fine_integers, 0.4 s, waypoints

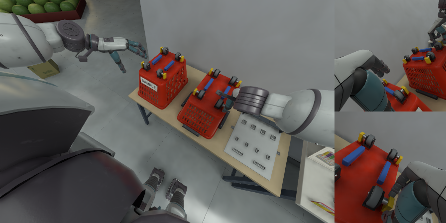R 553 -111 281, 3 2 -100, 98 -19 3, 19, tips 21 31 153, 23 86 155, 9 55 86. L 481 430 417, 31 -29 -91, -68 60 -42, 119, tips 21 14 152, 30 -130 154, 6 -130 154. Base. Camera 107 31 809, 43 23 -87, 47 -88 0
55279,-11112,28060,24142,20026,623,1907,2109,3104,15308,2253,8572,15482,903,5530,8635,48116,42985,41700,-11927,26582,-5992,11900,2134,1356,15192,2989,-12962,15359,577,-13014,15447,0,0,0

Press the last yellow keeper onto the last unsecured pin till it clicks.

55290,-11115,31089,24142,20024,625,1918,2123,3022,15310,2222,8587,15478,857,5507,9108,48117,42984,41703,-11927,26582,-5992,11900,2134,1351,15193,2989,-12957,15361,574,-13008,15449,-4,4,0
